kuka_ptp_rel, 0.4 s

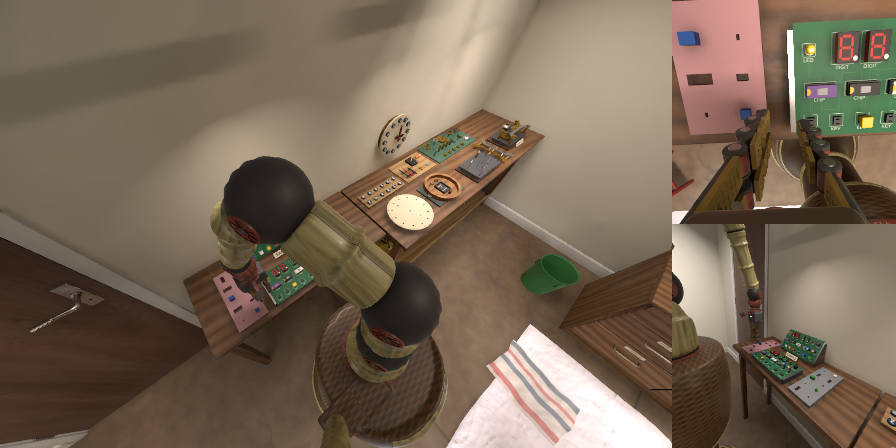R joints -23 5 43 105 -2 26 26, 435 169 117, 0 -1 -100, -2 -100 1, 28. Torso joints 276. Base. Camera 33 147 959, 45 -38 -81, -64 -77 0

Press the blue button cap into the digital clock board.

PTP_REL {A1 -5.60, A2 6.00, A3 1.61, A4 -4.53, A5 -0.17, A6 -3.07, A7 5.23}
